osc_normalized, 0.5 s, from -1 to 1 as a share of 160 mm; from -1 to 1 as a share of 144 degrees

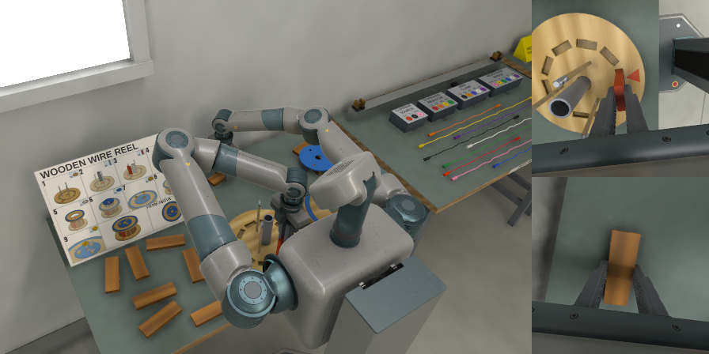R 764 -85 863, 0 0 -100, -98 -21 0, 41. L 312 -53 970, 0 0 -100, -100 -5 0, 14. Base. Camera -363 559 2115, 57 -43 -69, -54 -84 8

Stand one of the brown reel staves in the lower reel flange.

[-0.139, 0.073, 0.248, 0.035, 0.006, 0.004, 0.55, 0.004, 0.004, 0.095, -0.003, 0.000, 0.000, 0.55, 0.000, 0.000, 0.000]
